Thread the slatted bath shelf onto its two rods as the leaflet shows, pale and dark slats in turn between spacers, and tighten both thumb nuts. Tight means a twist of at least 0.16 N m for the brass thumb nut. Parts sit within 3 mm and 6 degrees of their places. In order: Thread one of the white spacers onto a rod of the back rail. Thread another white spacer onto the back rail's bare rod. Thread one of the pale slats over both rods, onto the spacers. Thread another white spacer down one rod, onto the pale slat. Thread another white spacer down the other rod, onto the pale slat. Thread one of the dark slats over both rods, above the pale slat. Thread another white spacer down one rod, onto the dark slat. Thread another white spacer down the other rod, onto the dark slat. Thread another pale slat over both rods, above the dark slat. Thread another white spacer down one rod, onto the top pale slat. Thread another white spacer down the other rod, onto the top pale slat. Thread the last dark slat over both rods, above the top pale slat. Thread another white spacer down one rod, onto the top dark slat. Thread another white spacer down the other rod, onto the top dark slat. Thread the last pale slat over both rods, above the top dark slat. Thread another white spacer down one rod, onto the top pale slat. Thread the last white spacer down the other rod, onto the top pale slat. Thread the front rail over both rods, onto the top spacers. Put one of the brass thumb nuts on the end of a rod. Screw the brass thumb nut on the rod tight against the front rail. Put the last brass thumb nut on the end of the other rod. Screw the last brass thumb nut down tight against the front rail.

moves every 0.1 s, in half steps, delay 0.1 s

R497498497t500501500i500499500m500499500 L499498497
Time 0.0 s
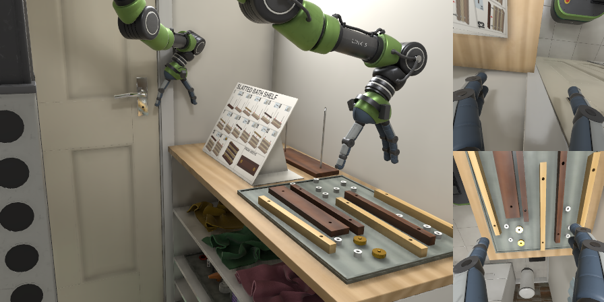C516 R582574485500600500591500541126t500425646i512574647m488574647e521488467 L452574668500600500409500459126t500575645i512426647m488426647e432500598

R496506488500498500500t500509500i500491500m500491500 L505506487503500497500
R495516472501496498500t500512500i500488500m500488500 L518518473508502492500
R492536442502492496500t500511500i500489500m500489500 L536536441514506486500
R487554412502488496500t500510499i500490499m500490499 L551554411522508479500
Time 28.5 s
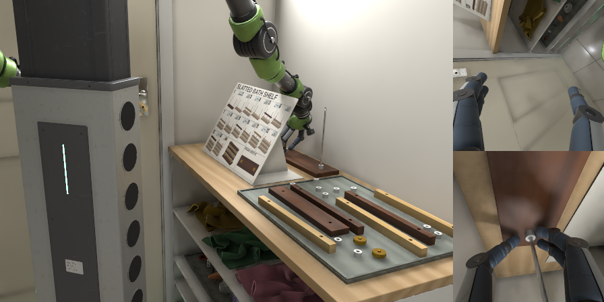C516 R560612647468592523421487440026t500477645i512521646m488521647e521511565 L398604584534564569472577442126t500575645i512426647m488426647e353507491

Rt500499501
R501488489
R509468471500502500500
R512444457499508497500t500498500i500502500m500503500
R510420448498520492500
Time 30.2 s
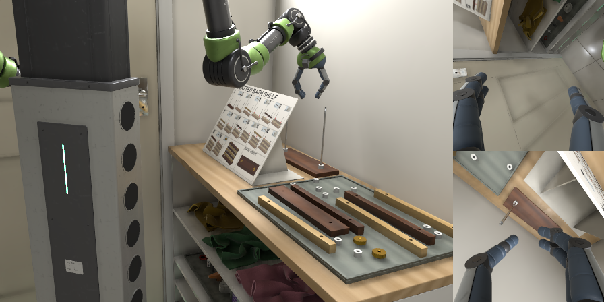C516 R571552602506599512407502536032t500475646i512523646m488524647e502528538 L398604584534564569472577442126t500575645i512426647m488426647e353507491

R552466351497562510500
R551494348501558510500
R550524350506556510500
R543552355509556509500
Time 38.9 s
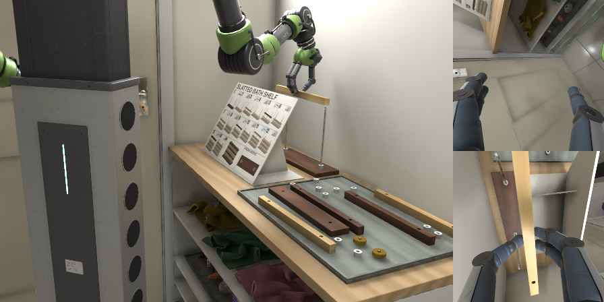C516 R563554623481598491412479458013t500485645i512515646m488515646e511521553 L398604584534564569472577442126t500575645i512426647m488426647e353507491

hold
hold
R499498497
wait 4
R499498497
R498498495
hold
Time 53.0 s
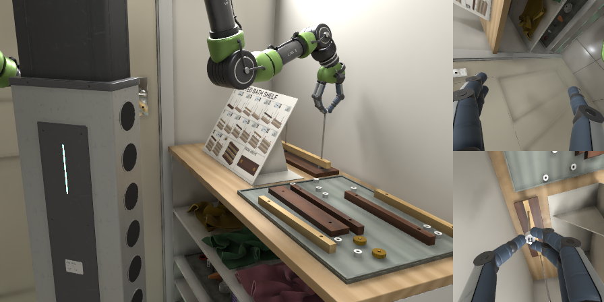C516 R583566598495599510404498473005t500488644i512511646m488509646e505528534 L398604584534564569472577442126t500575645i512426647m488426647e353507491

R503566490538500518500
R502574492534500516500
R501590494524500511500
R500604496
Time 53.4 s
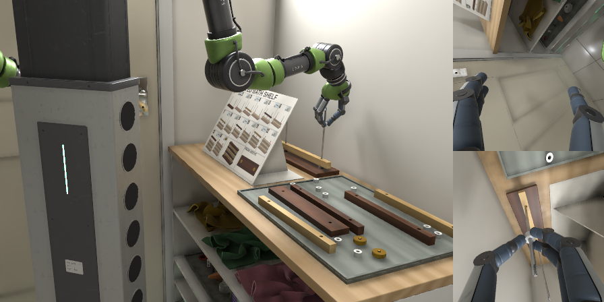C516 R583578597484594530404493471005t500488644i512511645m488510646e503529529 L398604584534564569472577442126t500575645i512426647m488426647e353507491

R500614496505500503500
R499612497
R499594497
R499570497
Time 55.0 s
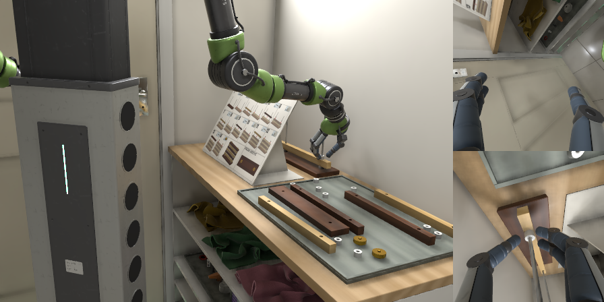C516 R584603597482593533405492471026t500478645i512520646m488521647e505529529 L398604584534564569472577442126t500575645i512426647m488426647e353507491

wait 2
R504478480
R505460457498500499500
R483462431491498495500t500503499i500497499m500497499
R452478417484496491500t500502500i500499500m500498500
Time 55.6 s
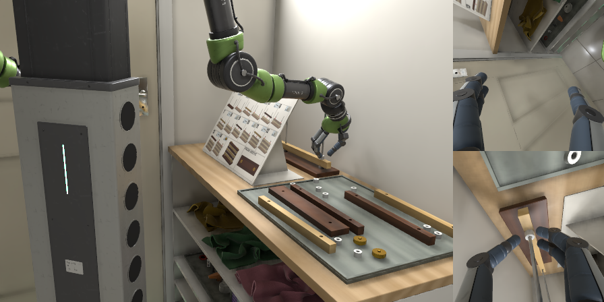C516 R584600594483593533405493471025t500478645i512520647m488521647e504529528 L398604584534564569472577442126t500575645i512426647m488426647e353507491

R427496412480492487500t500502500i500498500
R416508413476492485500t500505499i500496499m500496499
R410516414474490486500t500501500i500499500m500499500
R411520417474490486500t500499500i500501500
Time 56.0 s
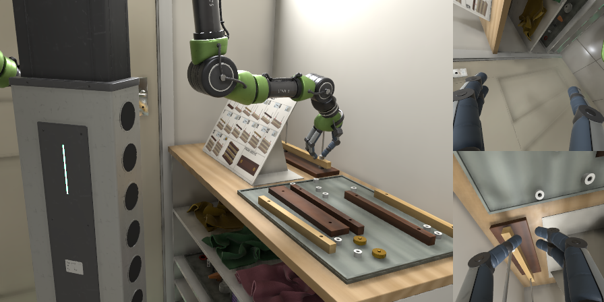C516 R575598580488597523405496469020t500481645i512518646m488519646e490532520 L398604584534564569472577442126t500575645i512426647m488426647e353507491

R414522419474488486500t500497501i500502501m500502501
R421524423476488485500
R436520433482490488500
R454516447486492492500
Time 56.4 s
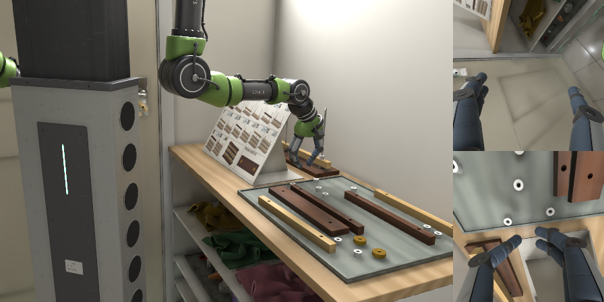C516 R560602565496600507407499463022t500480645i512519647m488519647e474531510 L398604584534564569472577442126t500575645i512426647m488426647e353507491

R469512465491496495500
R480510478493496496500
R491506488496498498500
hold
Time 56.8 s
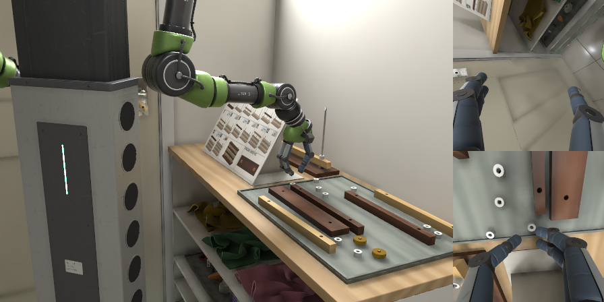C516 R554604558500600501408500460022t500480645i512519647m488519647e467529505 L398604584534564569472577442126t500575645i512426647m488426647e353507491

hold
hold
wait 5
R501500503
hold
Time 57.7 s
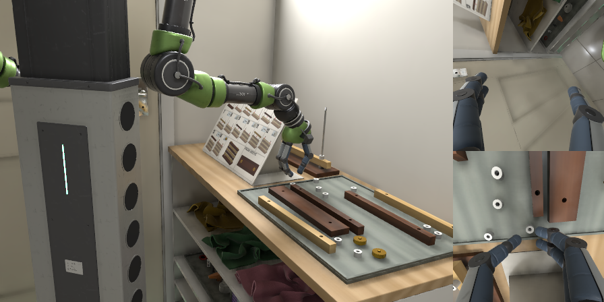C516 R553605557500600500409500459022t500480645i512519647m488519647e466529505 L398604584534564569472577442126t500575645i512426647m488426647e353507491

hold
hold
R500522500
R500542500
R500552500
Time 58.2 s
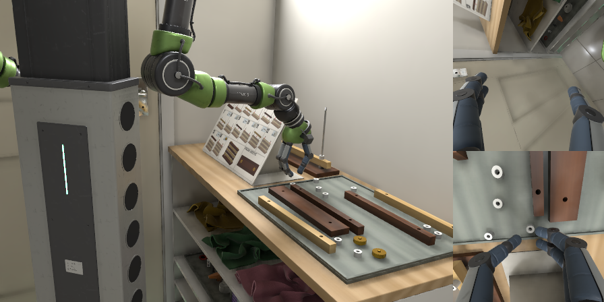C516 R554605557500600500409500459022t500480645i512519647m488519647e467529505 L398604584534564569472577442126t500575645i512426647m488426647e353507491

R500548500t500504500i500495500m500495500
R500532500t500505500
R499518502t500505500i500495500m500494500
Rt500505500i500494500m500494500
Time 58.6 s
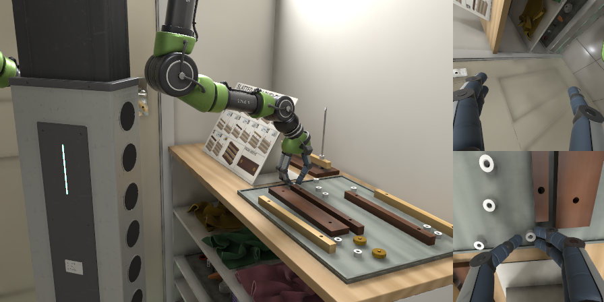C516 R554614557500600500409500459016t500483645i512516647m488516647e469529506 L398604584534564569472577442126t500575645i512426647m488426647e353507491

Rt500505500i500495500m500494500
Rt500505500i500494500m500494500
Rt500502499i500498499m500498499
Rt500505498i500496498m500496498
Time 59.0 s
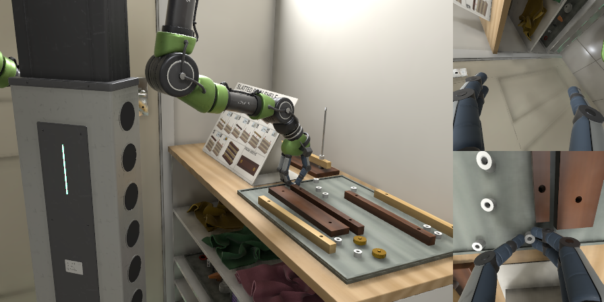C516 R554614558500600500409500459008t500486646i512512647m488512648e469529507 L398604584534564569472577442126t500575645i512426647m488426647e353507491

R503496499t500508496i500494497m500494497
R506466501500502500500t500509496m500493497
R515430506501502498500t500509496i500493497m500493497
R533392516502504496500t500508497
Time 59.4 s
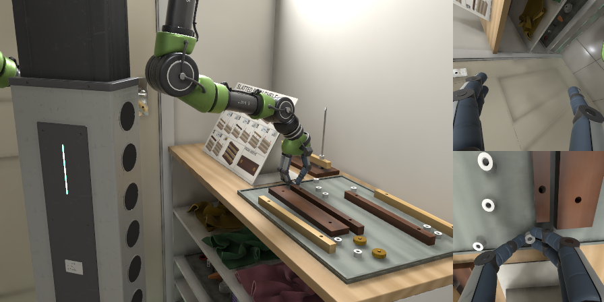C516 R554613558500600500409500459006t500488645i512511647m488511647e469529506 L398604584534564569472577442126t500575645i512426647m488426647e353507491

R552370526504506493500i500492497
R565360536504508493500
R572358544503508495500
R574360552502506496500
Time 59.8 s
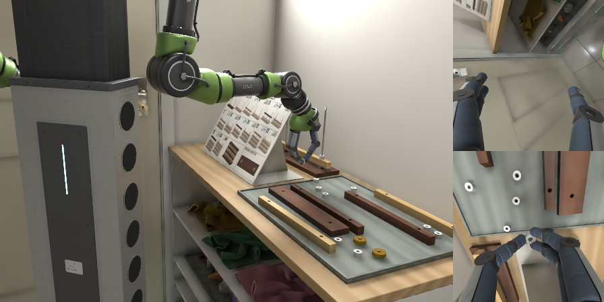C516 R561593561504600502407504462005t500488645i512511647m488509646e471530508 L398604584534564569472577442126t500575645i512426647m488426647e353507491

R571362562
R562372577502498501500
R547384597501494503500
R513418619499490506500
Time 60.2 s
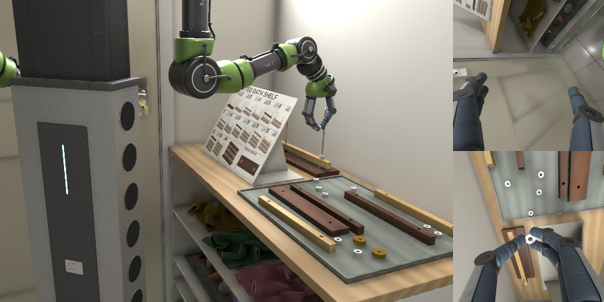C516 R573570571505600503407506465005t500488645i512511647m488510646e484532516 L398604584534564569472577442126t500575645i512426647m488426647e353507491

R475452637499488506500
R444480645497488505500
R427494647499488502500
R424494648500488500500
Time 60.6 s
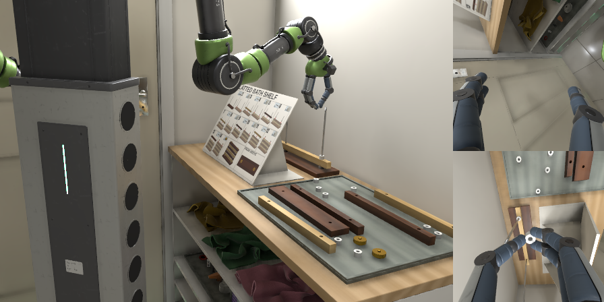C516 R572559593502600502409503459005t500488645i512511647m488510646e496531527 L398604584534564569472577442126t500575645i512426647m488426647e353507491

R429492650501488498500
R447484656501486498500
R462478657500484500500
R479476646499482502500
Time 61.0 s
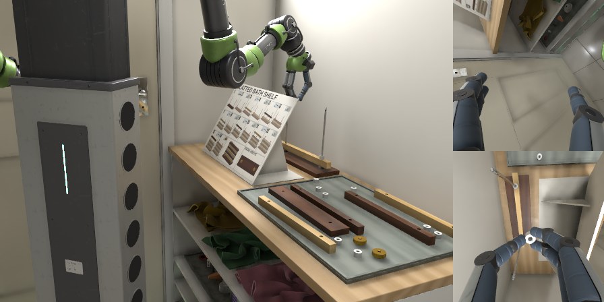C516 R561558619503600501412503452005t500488645i512511647m488510646e500528540 L398604584534564569472577442126t500575645i512426647m488426647e353507491

R489478628498484504500
R497482594498486504500
R499486564501490503500
R500492537501494503500
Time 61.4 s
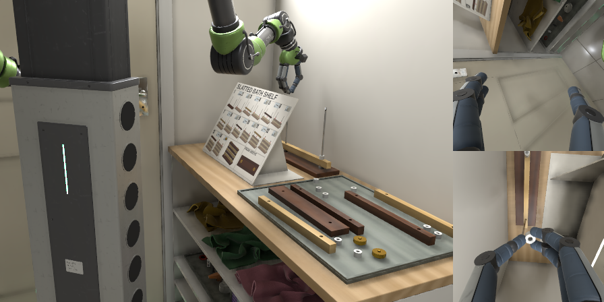C516 R558555642501600500417501444005t500488645i512511647m488510646e506521557 L398604584534564569472577442126t500575645i512426647m488426647e353507491

R502494522502496501500
hold
Ri500491497m500496499
hold
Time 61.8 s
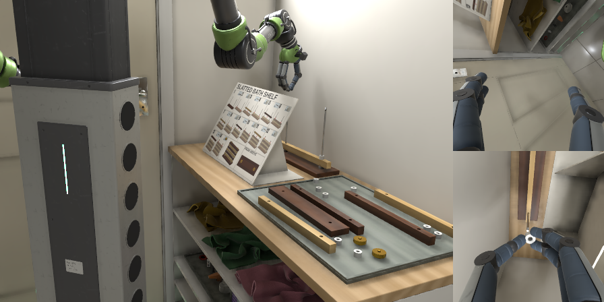C516 R558554647500600500419500442005t500488645i512511647m488510646e507518561 L398604584534564569472577442126t500575645i512426647m488426647e353507491

hold
hold
hold
hold
hold
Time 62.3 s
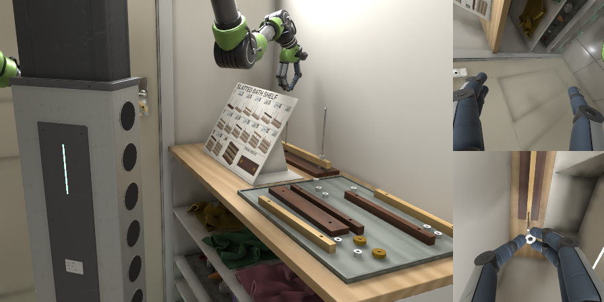C516 R558554647500600500419500442005t500488645i512511647m488510646e507518561 L398604584534564569472577442126t500575645i512426647m488426647e353507491

hold
R497498496
R497496496
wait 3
R502512501
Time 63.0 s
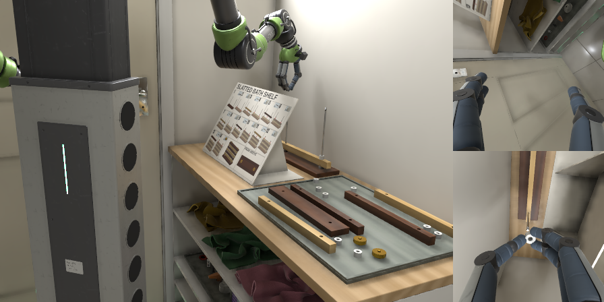C516 R558554647500600500419500442005t500488645i512511647m488510646e507518561 L398604584534564569472577442126t500575645i512426647m488426647e353507491

R504526502
R504532500
R503532499
R501530498502500501500
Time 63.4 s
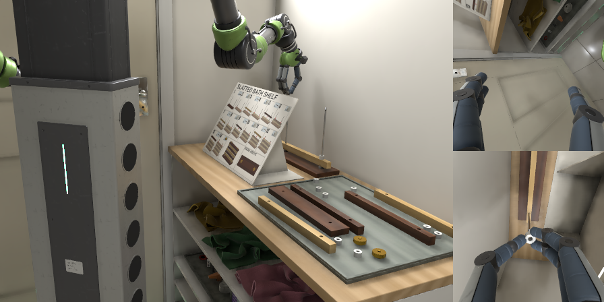C516 R559558647500600500419500442005t500488645i512511647m488510646e507518561 L398604584534564569472577442126t500575645i512426647m488426647e353507491

R500532496504500505500
R502538496511500513500
R503546495519500524500
R506554494524500531500
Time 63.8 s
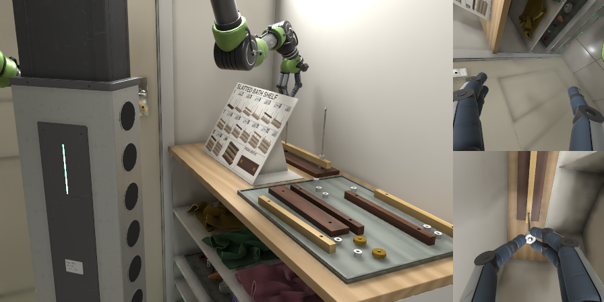C516 R559564647496600504419499442005t500488645i512511647m488510647e507519559 L398604584534564569472577442126t500575645i512426647m488426647e353507491

R506558494527500533500
R506564494527500533500
R504572493525500530500
R503588495518500521500
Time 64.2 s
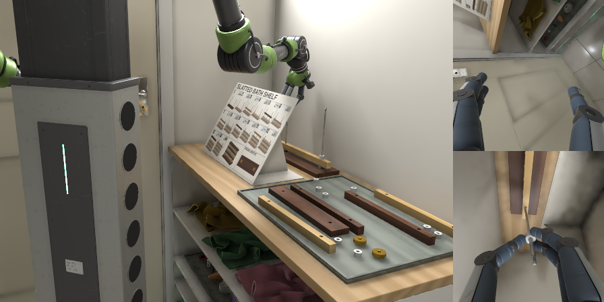C516 R560574647477596518420492441005t500488645i512511647m488511647e510520555 L398604584534564569472577442126t500575645i512426647m488426647e353507491

R500604496i500491496m500494497
R499612497i500493497m500493497
R499612497
R499594497
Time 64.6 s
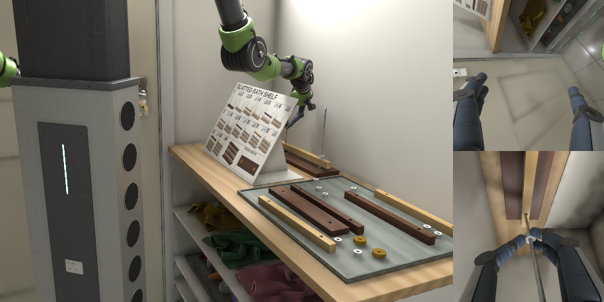C516 R560591647470592523421489440005t500488645i512511646m488511647e513520555 L398604584534564569472577442126t500575645i512426647m488426647e353507491

R499570497
R499540497
Ri500494498
Rt500503498i500498499m500497498
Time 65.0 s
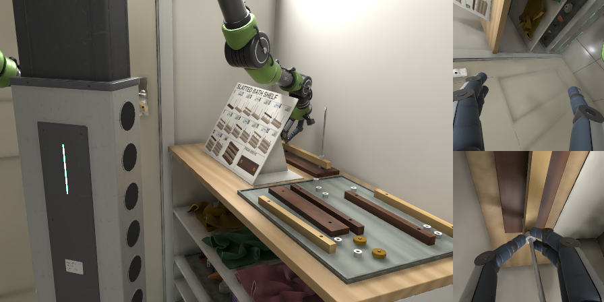C516 R560603647470592523421489440005t500488645i512510646m488511647e516517558 L398604584534564569472577442126t500575645i512426647m488426647e353507491

Rt500496500i500505500m500505499
R499500497t500491501i500510501m500509500
Rt500490501i500510501m500510500
Ri500508501
